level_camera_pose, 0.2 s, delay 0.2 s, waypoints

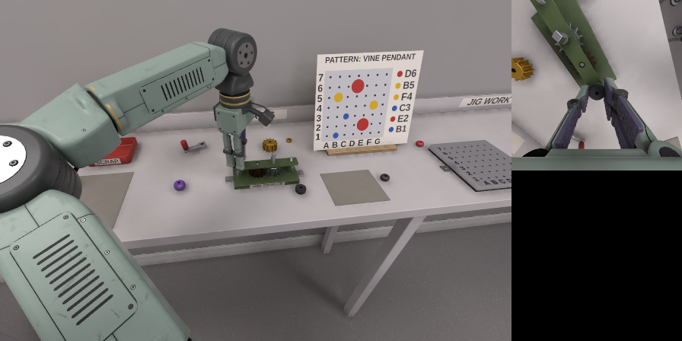R -43 373 479, 0 100 0, -39 0 -92, 25. Camera 445, 0 66 76, 100 0 0
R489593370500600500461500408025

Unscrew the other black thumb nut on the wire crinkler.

R489593370500600500550500413000
